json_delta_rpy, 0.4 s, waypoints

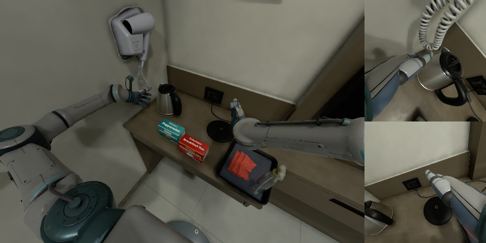R 582 90 208, 31 77 -56, 91 -42 -7, 26, tips 56 104 74, 27 140 92, 4 150 97, -17 142 93, -40 121 80. L 587 477 136, 52 -71 -47, -54 -70 46, 27, tips 69 -87 87, 31 -125 106, 6 -133 112, -21 -126 108, -45 -107 94. Camera 120 38 627, 59 32 -74, 47 -88 0

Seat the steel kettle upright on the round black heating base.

{"right": {"position": {"x": 6.7, "y": 21.8, "z": -14.6}, "rotation": {"roll": 10.1, "pitch": 4.3, "yaw": -13.2}, "thumb": {"thumb_x": 0.8, "thumb_y": 0.2, "thumb_z": 0.2}, "index": {"index_x": 0.0, "index_y": 0.3, "index_z": -0.2}, "ring": {"ring_x": 0.1, "ring_y": 0.0, "ring_z": 0.0}, "little": {"little_x": 0.0, "little_y": 0.0, "little_z": -0.2}}, "left": {"position": {"x": 27.1, "y": 3.7, "z": -26.8}, "rotation": {"roll": -8.7, "pitch": -2.3, "yaw": 6.0}, "grip": 0.29, "thumb": {"thumb_x": -0.5, "thumb_y": 0.1, "thumb_z": 0.2}, "index": {"index_x": 0.1, "index_y": 0.0, "index_z": 0.0}, "ring": {"ring_x": -0.1, "ring_y": 0.0, "ring_z": 0.0}, "little": {"little_x": 0.3, "little_y": 0.7, "little_z": 0.2}}}
